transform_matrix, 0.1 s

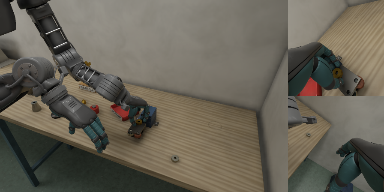R 458 -23 200, 0 0 -100, 100 0 0, 96, tips 15 -12 123, 21 106 124, 4 106 125, -13 107 122. L 505 220 78, 1 0 -100, -44 -90 0, 31, tips 15 -24 124, 24 -69 125, 6 -70 125, -10 -41 62. Base. Camera 763 -308 597, -34 76 -56, 92 40 -1
right matrix: -0.001 1.000 -0.001 0.458 1.000 0.001 0.000 -0.023 0.000 -0.001 -1.000 0.200; gripper: 0.096; thumb: 0.015 -0.012 0.123; index: 0.021 0.106 0.124; middle: 0.004 0.106 0.125; ring: -0.013 0.107 0.122
left matrix: 0.900 -0.436 0.011 0.505 -0.436 -0.900 -0.001 0.220 0.010 -0.004 -1.000 0.078; gripper: 0.031; thumb: 0.015 -0.024 0.124; index: 0.024 -0.069 0.125; middle: 0.006 -0.070 0.125; ring: -0.010 -0.041 0.062
base: 0.000 0.000 0.000

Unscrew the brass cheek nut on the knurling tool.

right matrix: -0.001 1.000 0.000 0.459 1.000 0.001 0.000 -0.023 0.000 0.000 -1.000 0.200
left matrix: 0.532 -0.847 0.009 0.504 -0.847 -0.532 -0.006 0.219 0.010 -0.004 -1.000 0.079; thumb: 0.015 -0.023 0.124; index: 0.024 -0.070 0.125; ring: -0.010 -0.041 0.066
